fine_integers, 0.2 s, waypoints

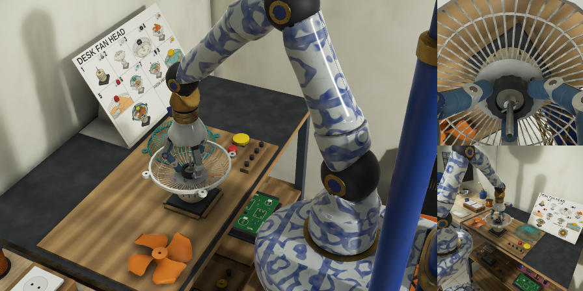R 454 -41 117, 0 1 -100, -91 -43 0, 40, tips 0 -28 146, 24 14 145, -25 14 146. Base. Camera -107 801 960, 39 -69 -61, -88 -47 -4
45416,-4090,11666,-26466,16804,65,4039,0,-2807,14578,2414,1425,14536,-2496,1372,14568,0,0,0

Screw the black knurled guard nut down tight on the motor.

45409,-4189,11372,-25668,17987,68,2596,0,-2656,14528,2221,1278,14487,-2293,1227,14519,27,-12,-1
